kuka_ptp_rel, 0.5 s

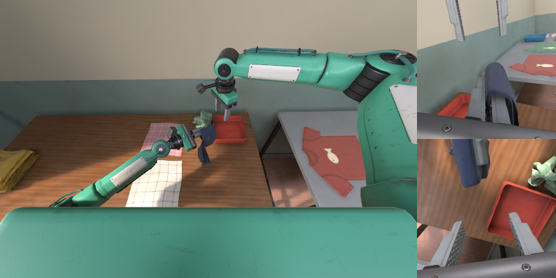R joints 95 26 -96 99 94 -85 -47, 572 -58 1109, 0 0 -100, 87 49 0, 58. L joints 18 36 -46 114 -91 13 -68, 532 13 1048, 49 -87 1, -83 -47 -31, 4. Torso joints 758. Base. Head 0 54. Camera 128 1 1538, 58 0 -81, 0 -100 0

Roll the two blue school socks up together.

L: PTP_REL {A1 2.68, A2 1.61, A3 -3.53, A4 0.20, A5 16.47, A6 -2.66, A7 17.68}
L: GRIP(0.2)
